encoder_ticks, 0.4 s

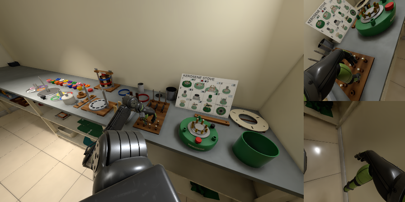R joints -24 13 -1 74 1 -19 0, 223 -325 511, -10 -20 -97, 99 7 -12, 96, tips 15 -12 123, 21 106 124, 4 106 125, -13 107 122, -28 104 102. L joints -28 29 66 122 62 -90 -18, 231 526 932, 1 0 -100, -99 -13 -1, 34, tips 15 -22 124, 24 -71 125, 6 -71 125, -10 -40 66, -21 -39 59. Torso joints 451. Base. Head 66 35. Camera 54 82 1437, 33 75 -57, 92 -40 0
1770,2194,2041,2892,2054,1832,2049,96,15,-12,123,21,106,124,4,106,125,-13,107,122,-28,104,102,1726,2380,2796,3441,2752,1021,1838,34,15,-22,124,24,-71,125,6,-71,125,-10,-40,66,-21,-39,59,451,0,0,2048,2803,2445

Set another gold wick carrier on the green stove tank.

1770,2194,2041,2892,2054,1832,2049,96,15,-12,123,21,106,124,4,106,125,-13,107,122,-28,104,102,1724,2358,2777,3428,2736,1048,1815,26,15,-25,124,24,-68,125,6,-68,125,-10,-40,65,-21,-40,59,451,0,0,2048,2802,2445
